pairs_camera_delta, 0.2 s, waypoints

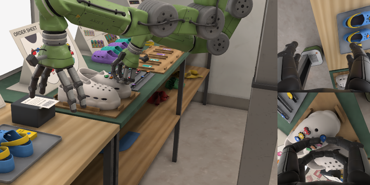R -86 -50 1644, -44 78 45, 48 63 -62, 10, tips 18 -14 130, 18 12 130, -18 7 128, -18 -5 127. L -216 15 1045, -4 93 36, -83 -24 51, 126, tips 18 74 147, 18 -74 147, -18 -74 147, -18 74 147. Base. Camera 626, 4 -93 -36

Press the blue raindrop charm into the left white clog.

R: position x=+1 y=+10 z=+6 rotation rx=-0.6 ry=+0.0 rz=-0.2 grip=-10 thumb thumb_x=+0 thumb_y=+9 thumb_z=-4 index index_x=-1 index_y=-12 index_z=-6 middle middle_x=+0 middle_y=-6 middle_z=-4 ring ring_x=+0 ring_y=+5 ring_z=-3 | L: position x=-2 y=+0 z=+1 rotation rx=-0.1 ry=+0.4 rz=+0.1 | base forward=+0 left=+0 turn_left=+0.0
